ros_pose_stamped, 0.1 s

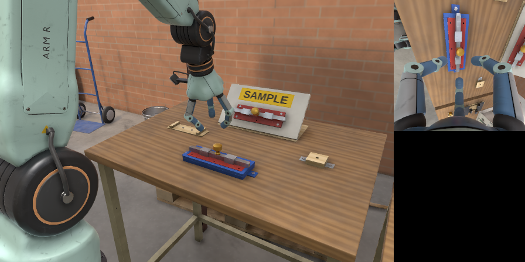R 414 -56 148, 27 -2 -96, 78 -58 23, 53, tips 0 -35 146, 30 17 146, -30 17 146. Base. Camera -238 -373 456, 79 44 -42, 47 -88 -5
pose: {position: {x: 0.4140, y: -0.0560, z: 0.1482}, orientation: {x: 0.881, y: 0.453, z: 0.117, w: 0.072}}
gripper: {position: 0.0528}
thumb: {thumb_x: 0.0000, thumb_y: -0.0345, thumb_z: 0.1462}
index: {index_x: 0.0298, index_y: 0.0172, index_z: 0.1464}
middle: {middle_x: -0.0298, middle_y: 0.0171, middle_z: 0.1461}
base: {forward: 0.0000, left: 0.0000, turn_left: 0.000}

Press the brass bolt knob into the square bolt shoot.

pose: {position: {x: 0.4010, y: -0.0550, z: 0.1650}, orientation: {x: 0.875, y: 0.451, z: 0.149, w: 0.095}}
gripper: {position: 0.0540}
thumb: {thumb_x: 0.0000, thumb_y: -0.0347, thumb_z: 0.1461}
index: {index_x: 0.0307, index_y: 0.0179, index_z: 0.1462}
middle: {middle_x: -0.0306, middle_y: 0.0171, middle_z: 0.1461}
